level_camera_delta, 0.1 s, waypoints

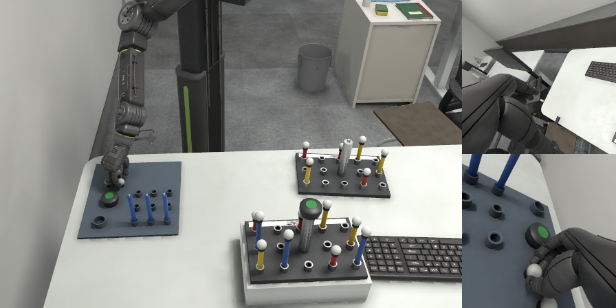R -322 935 984, 0 100 0, -53 0 -85, 15, tips 13 26 104, 20 53 105, 5 54 104, -9 34 53, -18 33 48. L 464 344 1149, 0 100 0, -89 0 46, 81, tips 13 10 103, 18 -89 104, 3 -90 105, -11 -90 102, -24 -88 86. Base. Camera 957, 0 64 76, 100 -1 0

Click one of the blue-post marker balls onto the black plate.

R505490495500499500486t501512496i499494498m500494498r500500497l501500499 L500500499500500500500 B500500500
